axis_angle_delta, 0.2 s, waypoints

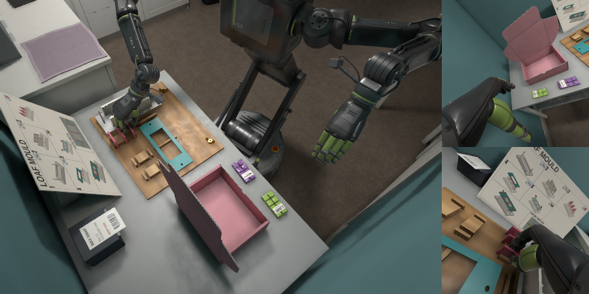R 582 -174 59, 12 -2 -99, 97 -21 12, 6, tips 15 36 124, 24 58 125, 6 56 125, -10 40 66, -22 39 59. L 345 441 289, 0 0 -100, -100 0 0, 96, tips 15 12 123, 21 -106 124, 4 -106 125, -13 -107 122, -28 -104 102. Base. Camera 874 468 942, -43 -31 -85, -63 78 3

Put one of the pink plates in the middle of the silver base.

right position: 0.0 0.0 0.0; gripper: 0.0; thumb: 0.0 0.2 0.0; index: 0.0 -0.5 0.0; middle: 0.0 -0.4 0.0; ring: 0.0 0.0 0.0; little: 0.0 0.0 0.0
left position: 0.0 0.0 0.0; rotation: 0.43 -0.89 0.11 0.1
base: 0.0 0.0 0.0
